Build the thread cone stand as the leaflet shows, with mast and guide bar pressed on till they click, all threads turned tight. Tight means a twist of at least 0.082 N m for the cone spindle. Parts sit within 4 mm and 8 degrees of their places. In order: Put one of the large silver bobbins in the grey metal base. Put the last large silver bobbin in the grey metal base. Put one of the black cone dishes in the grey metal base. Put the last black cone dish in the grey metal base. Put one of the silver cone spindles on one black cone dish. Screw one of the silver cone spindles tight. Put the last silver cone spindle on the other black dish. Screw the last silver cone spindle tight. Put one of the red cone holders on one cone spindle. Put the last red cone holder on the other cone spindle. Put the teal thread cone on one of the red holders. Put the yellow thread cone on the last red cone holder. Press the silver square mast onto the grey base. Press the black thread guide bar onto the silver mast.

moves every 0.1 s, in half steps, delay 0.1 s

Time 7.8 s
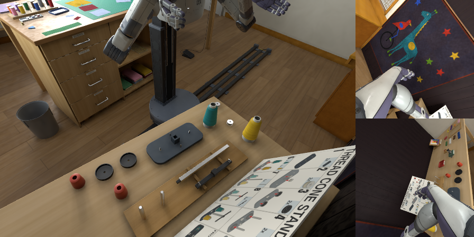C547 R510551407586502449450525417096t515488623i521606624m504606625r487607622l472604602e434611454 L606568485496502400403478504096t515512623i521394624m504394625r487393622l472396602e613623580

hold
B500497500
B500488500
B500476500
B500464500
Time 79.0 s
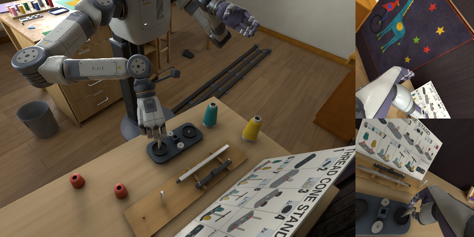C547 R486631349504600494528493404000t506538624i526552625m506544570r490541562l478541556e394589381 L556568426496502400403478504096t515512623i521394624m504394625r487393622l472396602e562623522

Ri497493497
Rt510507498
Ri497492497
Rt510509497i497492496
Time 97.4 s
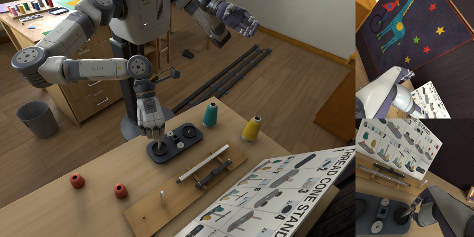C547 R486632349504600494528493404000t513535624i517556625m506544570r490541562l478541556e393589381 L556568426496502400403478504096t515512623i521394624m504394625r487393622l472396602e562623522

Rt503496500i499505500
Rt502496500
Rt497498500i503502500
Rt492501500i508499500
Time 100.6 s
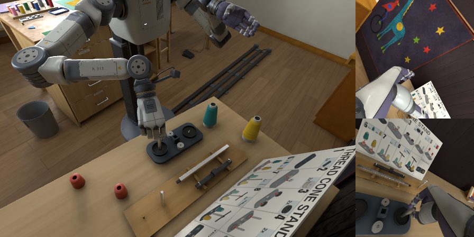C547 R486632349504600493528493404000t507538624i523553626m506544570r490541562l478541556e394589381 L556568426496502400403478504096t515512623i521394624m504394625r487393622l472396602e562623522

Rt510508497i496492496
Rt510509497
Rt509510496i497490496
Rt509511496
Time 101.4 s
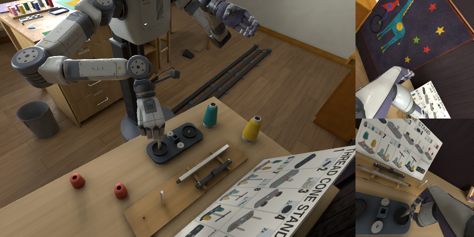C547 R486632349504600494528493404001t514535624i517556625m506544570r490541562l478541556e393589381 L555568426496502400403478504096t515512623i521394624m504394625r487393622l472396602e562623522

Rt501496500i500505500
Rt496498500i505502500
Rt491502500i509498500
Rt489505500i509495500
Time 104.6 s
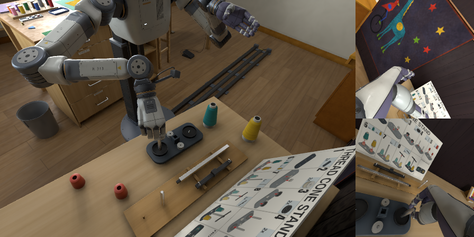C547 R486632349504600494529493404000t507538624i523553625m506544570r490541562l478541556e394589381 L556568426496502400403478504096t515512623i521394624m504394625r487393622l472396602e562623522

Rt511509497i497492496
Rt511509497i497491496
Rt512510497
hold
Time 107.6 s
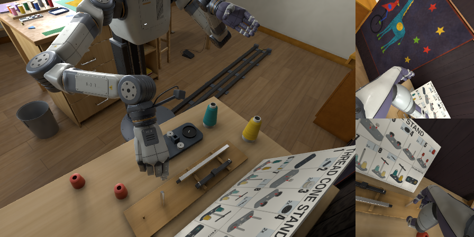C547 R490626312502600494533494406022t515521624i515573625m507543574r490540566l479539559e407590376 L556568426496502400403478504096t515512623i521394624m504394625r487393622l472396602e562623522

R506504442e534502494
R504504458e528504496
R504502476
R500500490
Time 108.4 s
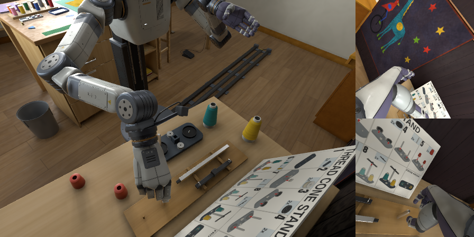C547 R491626302502600493533493406022t515521624i515573625m507543574r490540566l479539559e413590375 L556568426496502400403478504096t515512623i521394624m504394625r487393622l472396602e562623522

R500536500
R500542500t500504500i500496500
R502534500t500503500i500496500
R500518500t500499500i500499500
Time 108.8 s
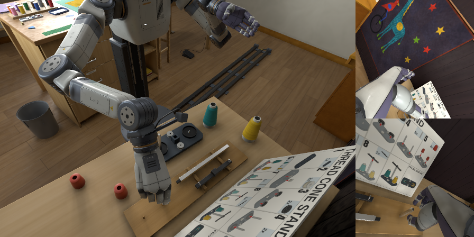C547 R491633302502600493533493406016t515525624i515569625m507543574r490540566l479539559e413592376 L556568426496502400403478504096t515512623i521394624m504394625r487393622l472396602e562623522

R500508502t500503499i501495499m500500499r500500499
Rt500502500i500498500m500500501r500501500
Rt500503500i500496500m499500500
Rt500507499i500493498m500500498r500500498l500501498
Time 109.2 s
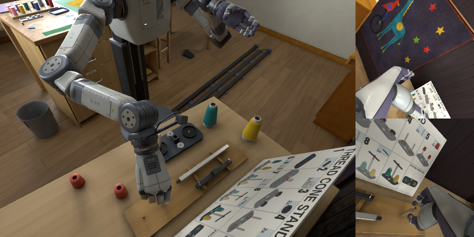C547 R491634303502600493533493406012t515527624i516566625m507543574r490540566l479539559e413593376 L556568426496502400403478504096t515512623i521394624m504394625r487393622l472396602e562623522

Rt500502500i500496500m500501500r500499500l500501500
Rt500501501i500498501m500500501l500500501
Rt500500501r500500501
Rt499502501i500496501
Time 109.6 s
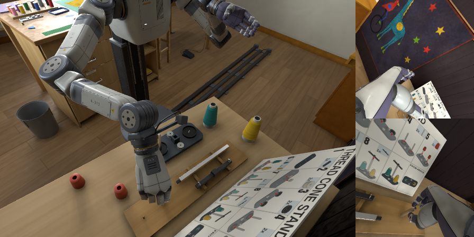C547 R491634303502600493533493406007t515530624i516561625m506544574r490540566l479539559e413593376 L556568426496502400403478504096t515512623i521394624m504394625r487393622l472396602e562623522

Rt500504500i501495500
Rt500505500i501493500
Rt500505500i501493500
Rt500503499i500495498
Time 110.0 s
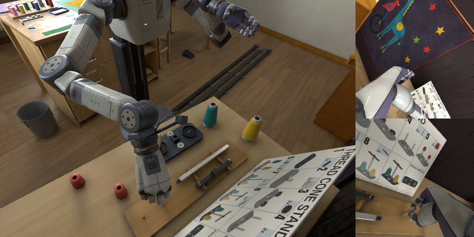C547 R491634303502600493533493406002t515533625i516557627m506543574r490540566l479539560e413593376 L556568426496502400403478504096t515512623i521394624m504394625r487393622l472396602e562623522

Rt501509497i501490496m500500498r500500498l500500498
Rt501514495i502486494m500500497r500500497l501500497
Rt502515495m500500497r500500497
Rt502516495i503485494m500500497r500500497l501501497
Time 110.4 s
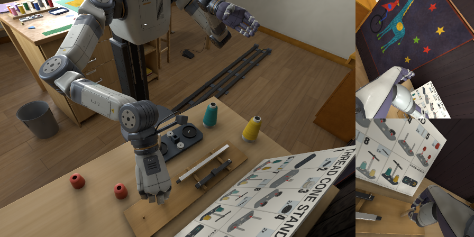C547 R491634303502600493533493406001t515534624i516555626m506543572r490540564l479539558e413593376 L556568426496502400403478504096t515512623i521394624m504394625r487393622l472396602e562623522

Rm500500497r500500497
Rt501511497i502489496m500500497r500500497l500500498
Rt500507498i500493498m500500497r500500497l500500498
R500496500t501507498m500500497r500501498l500500498
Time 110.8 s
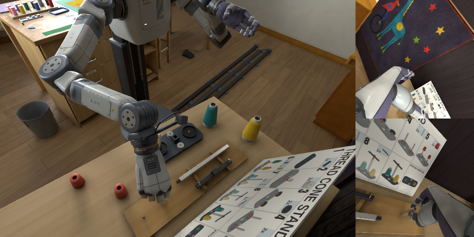C547 R491634303502600493533493406001t515534624i517555626m506544568r490540560l479540555e413593376 L556568426496502400403478504096t515512623i521394624m504394625r487393622l472396602e562623522

R500478500l500501498
R500454502m500501498
R505434514r499502499
R511426531500498500500
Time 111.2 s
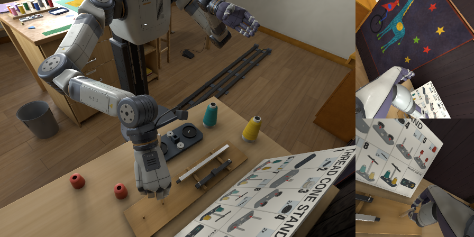C547 R491628303502600493533493406001t515534624i516556626m506544565r490541558l479541552e413592376 L556568426496502400403478504096t515512623i521394624m504394625r487393622l472396602e562623522

R522440563500496500500
R529462592500494500500
R535482609500492500500t501508498i502491497e483496502
R538488614500492500500t501510497i502490496l500501500
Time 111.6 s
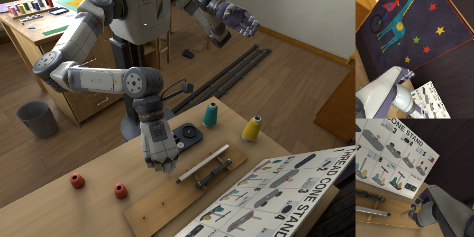C547 R496618317503600493535492407002t515534624i516556626m506545565r490542558l478541552e411589375 L556568426496502400403478504096t515512623i521394624m504394625r487393622l472396602e562623522

R538494612502492500500t501511497i502489496m500500499r500500499l500501499
R538498612502492500500t501513496i502488495m500500498
R538504614502492500500t501514496i502486495r500501499
R536508612502494500500t501515495i502485494r500501499
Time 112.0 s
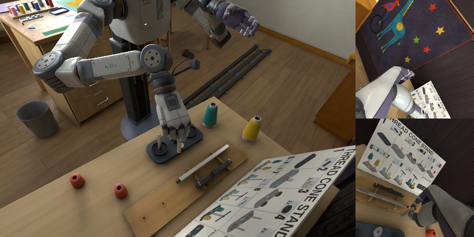C547 R504617340503600493541492409001t515534624i517555626m506545564r490542557l478542552e411590376 L556568426496502400403478504096t515512623i521394624m504394625r487393622l472396602e562623522

R535520608502494500500e527518500
R533534599500494500500t502515495e531520501
R529544583
R523542565
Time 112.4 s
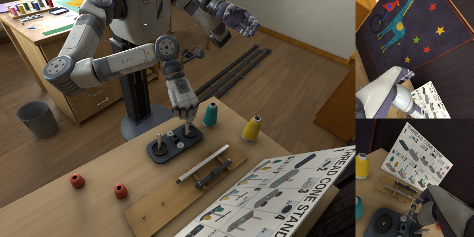C547 R511621361504600493544492411001t515534624i516555626m506545563r490543556l478542551e416593376 L556568426496502400403478504096t515512623i521394624m504394625r487393622l472396602e562623521

R515534547502498500500
R509524531
R504512516
hold
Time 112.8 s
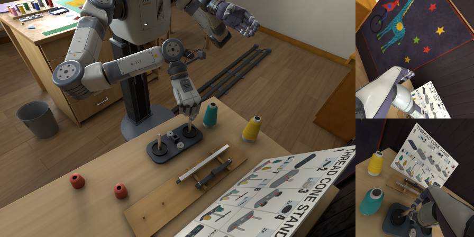C547 R514628370504600493545492411001t515534624i516555626m506545563r490543556l478542551e420598377 L556568426496502400403478504096t515512623i521394624m504394625r487393622l472396602e562623521

hold
hold
R500502498
R500504498502500500500
R500508498
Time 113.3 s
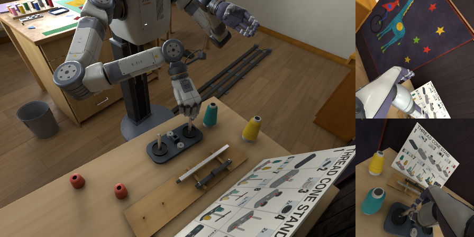C547 R514628369503600493545493411001t515534624i516555626m506545563r490543556l478542551e420598377 L556568426496502400403478504096t515512623i521394624m504394625r487393622l472396602e562623521

R500508498
R500510500
R500510500
R500510500
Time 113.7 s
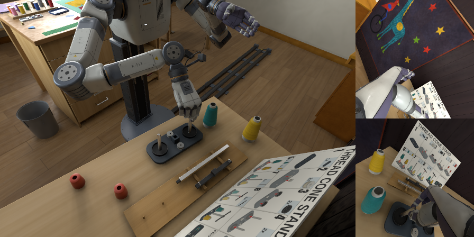C547 R514630369503600494545494411001t515534624i516555626m506545563r490543556l478542551e420599377 L556568426496502400403478504096t515512623i521394624m504394625r487393622l472396602e562623521

R500508500
R500506500
hold
hold
R500500500
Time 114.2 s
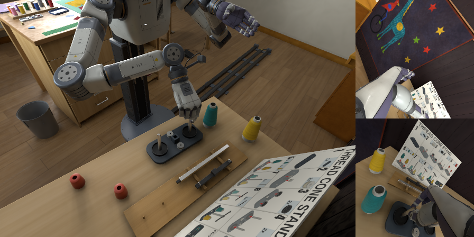C547 R514631369503600494545493411001t515534624i516555626m506545563r490543556l478542551e420600377 L556568426496502400403478504096t515512623i521394624m504394625r487393622l472396602e562623521

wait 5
Rt501510497i502490497
R498502501t500502499i500498499
R497502503498500500500t500498500i500501500
Rt500496500i499503500
Rt500493500i499507499m500500501r500500501l500500501
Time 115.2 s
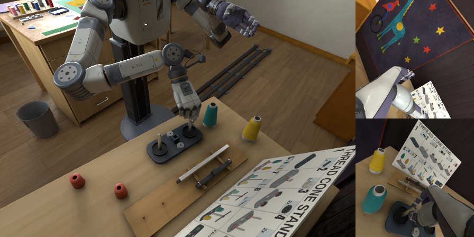C547 R514631370503600494545493411003t515533624i516557626m506545563r490543556l478542551e420600377 L556568426496502400403478504096t515512623i521394624m504394625r487393622l472396602e562623521

R498500501t500495500i499509499m500500502r500498503
Rt500498500m500499507r500499503l501497503
Ri500502500m500499504r500498506l500499503
Rm500498505r500500504l501499506
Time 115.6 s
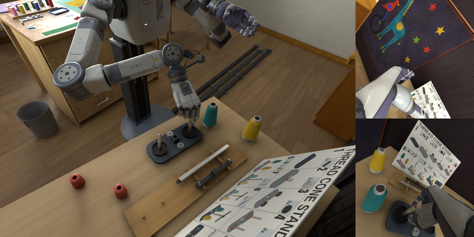C547 R513631370503600493545493411013t515528624i515566625m506544566r490542559l478541553e420600378 L556568426496502400403478504096t515512623i521394624m504394625r487393622l472396602e562623521

Rt500506500i500496500m500500506r500499506l501499505
Rt500505500i500496500
Rt500504500i500495500
Rt500504500i501495500
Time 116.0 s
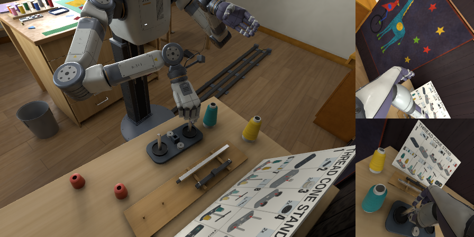C547 R513631370503600493545493411007t515532624i515564625m506543573r490540566l479539559e420600378 L556568426496502400403478504096t515512623i521394624m504394625r487393622l472396602e562623521

Ri501495500
Rt500504500i501495500
Rt500504500i499500500
Rt500503499i500496499r500500499
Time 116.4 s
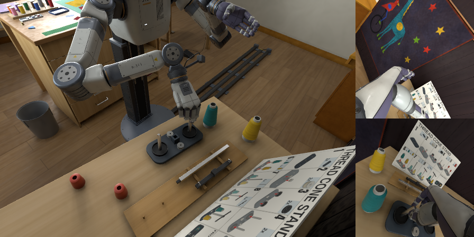C547 R513631370503600493545493411001t515535625i516560626m506544574r490540566l479539559e420600378 L556568426496502400403478504096t515512623i521394624m504394625r487393622l472396602e562623521

Rt500507497i501491497m500500497r500500497l500501498
Rt501509496i502488496l501500497
Rt501509497m500500497r500500497l501500497
Rt501510497i502489496m500500497r500500497l501500498
Rm500500497r500500497l500500498
Rm500500497r500500497l500500498
Rm500500497r500500497l500500498
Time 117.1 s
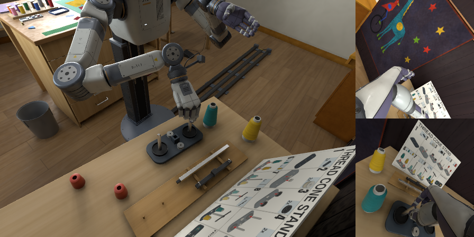C547 R513631370503600493545493411000t515536624i516558625m507544569r490540561l479539555e420600378 L556568426496502400403478504096t515512623i521394624m504394625r487393622l472396602e562623521

hold
Rm500500497r500501498l500501498
hold
Rm500500497r500501498
hold
Rm500501498r500501499l500501499
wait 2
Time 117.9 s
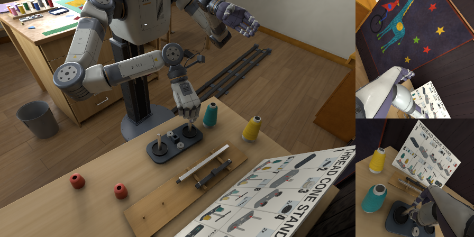C547 R513631370503600493545493411000t515536624i516558625m507545563r490542557l478541551e420600378 L556568426496502400403478504096t515512623i521394624m504394625r487393622l472396602e562623521

Rr499501499l500501500
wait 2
Rt501505498i501495498m500500501r500499501l500499501
Rt500496500i500504500m500500502r501499502l500499502
Rt498495500i501504500m500500503r501499503l501499502
Rt495497500i505502500l501500502
Rt491501500i508499500m500500502r500500502
